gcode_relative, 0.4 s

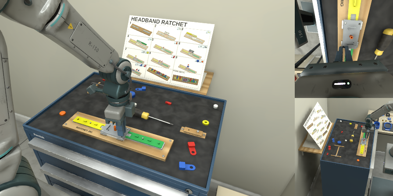R 387 -73 52, 0 0 -100, 98 18 0, 7. Base. Camera -39 -368 538, 74 35 -57, 43 -90 0

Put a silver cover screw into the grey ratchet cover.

G91 G1 X0.9 Y-4.6 Z-3.4 A0.0 B0.0 C0.0 S0.2
